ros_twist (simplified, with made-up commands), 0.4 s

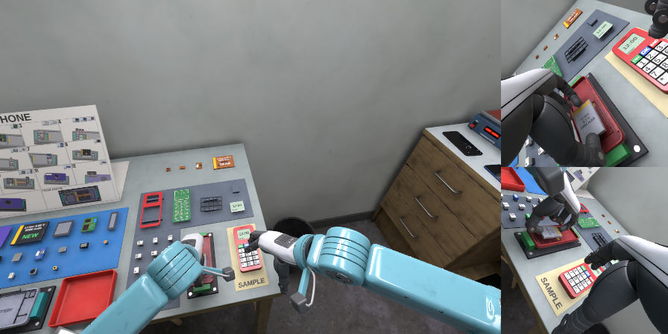R 348 51 908, -11 14 -98, 57 82 6, 96, tips 15 -12 123, 21 106 124, 4 106 125. L 330 213 854, -6 -3 -100, -89 -46 7, 30, tips 16 -16 108, 16 -78 108, 6 -45 63. Base. Camera 119 22 1455, 68 19 -71, 27 -96 0

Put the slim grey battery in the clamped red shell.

right_twist: {linear: {x: 0.000, y: 0.000, z: 0.000}, angular: {x: 0.00, y: 0.00, z: 0.00}}
right_gripper: {position: 0.096}
right_thumb: {thumb_x: 0.000, thumb_y: 0.000, thumb_z: 0.000}
right_index: {index_x: 0.000, index_y: 0.000, index_z: 0.000}
right_middle: {middle_x: 0.000, middle_y: 0.000, middle_z: 0.000}
left_twist: {linear: {x: 0.002, y: -0.002, z: -0.021}, angular: {x: 0.02, y: -0.06, z: 0.00}}
left_gripper: {position: 0.015}
left_thumb: {thumb_x: 0.000, thumb_y: 0.000, thumb_z: 0.000}
left_index: {index_x: 0.000, index_y: 0.000, index_z: 0.000}
left_middle: {middle_x: 0.000, middle_y: 0.000, middle_z: 0.000}
cmd_vel: {linear: {x: 0.000, y: 0.000}, angular: {z: 0.000}}
